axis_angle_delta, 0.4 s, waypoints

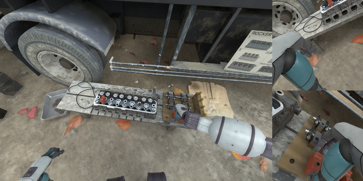R 536 -349 398, 0 0 -100, 96 -27 0, 58, tips 22 19 153, 34 97 155, 8 97 154. L 282 423 493, 0 0 -100, -100 0 0, 119, tips 21 13 152, 30 -130 154, 6 -130 154. Base. Head -6 55. Camera 258 -7 1188, 57 -6 -82, -10 -100 0

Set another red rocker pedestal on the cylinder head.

right position: 0.0 0.0 0.0; rotation: -0.92 0.35 -0.19 0.5; gripper: 4.7; thumb: 0.0 0.6 0.1; index: 0.0 -0.8 0.0; middle: 0.1 -0.7 0.0
left position: 0.0 0.0 0.0
base: 0.0 0.0 0.0
head: 0.2 0.0
